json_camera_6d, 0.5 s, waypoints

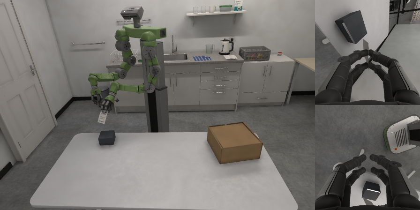R -577 -25 1997, 3 89 46, 94 -18 29, 7, tips 18 -10 147, 18 13 147, -18 16 147, -18 -12 147. L -460 57 1813, -32 90 -30, -34 -41 -85, 0, tips 18 7 146, 18 -4 146, -18 -3 145, -18 8 146. Base. Camera 1102, -6 -88 -47
{"right": {"position": [-0.577, -0.025, 1.997], "rotation": [-0.338, -0.424, 0.840, 0.940, -0.182, 0.287], "gripper": 0.007, "thumb": [0.018, -0.010, 0.147], "index": [0.018, 0.013, 0.147], "middle": [-0.018, 0.016, 0.147], "ring": [-0.018, -0.012, 0.147]}, "left": {"position": [-0.460, 0.057, 1.813], "rotation": [0.886, 0.165, -0.434, -0.340, -0.407, -0.848], "gripper": 0.000, "thumb": [0.018, 0.007, 0.146], "index": [0.018, -0.004, 0.146], "middle": [-0.018, -0.003, 0.145], "ring": [-0.018, 0.008, 0.146]}, "base": [0.000, 0.000, 0.000]}

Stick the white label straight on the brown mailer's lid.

{"right": {"position": [-0.578, -0.024, 1.997], "rotation": [-0.340, -0.423, 0.840, 0.940, -0.183, 0.288], "gripper": 0.000, "thumb": [0.019, -0.004, 0.147], "index": [0.018, 0.005, 0.147], "middle": [-0.018, 0.005, 0.147], "ring": [-0.018, -0.004, 0.147]}, "left": {"position": [-0.480, 0.009, 1.850], "rotation": [0.509, 0.375, -0.775, -0.599, -0.491, -0.632], "gripper": 0.000, "thumb": [0.018, -0.005, 0.141], "index": [0.018, 0.008, 0.140], "middle": [-0.018, 0.008, 0.140], "ring": [-0.018, -0.007, 0.138]}, "base": [0.000, 0.000, 0.000]}
